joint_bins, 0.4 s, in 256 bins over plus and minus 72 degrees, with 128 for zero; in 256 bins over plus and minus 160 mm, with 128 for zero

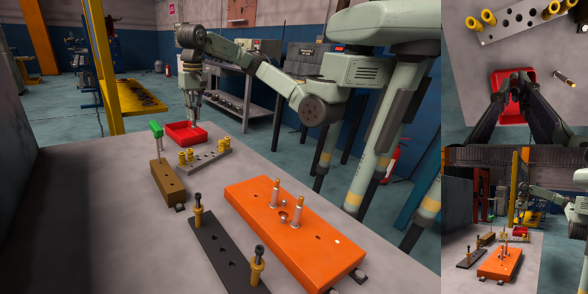R joints 55 106 -70 108 -67 103 -67, 658 22 121, 0 1 -100, 81 58 0, 12. Torso joints 602. Base. Camera 497 738 364, 8 -89 -45, -99 -10 3

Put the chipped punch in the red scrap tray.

132 127 121 115 122 126 108 0 128 128 128 128
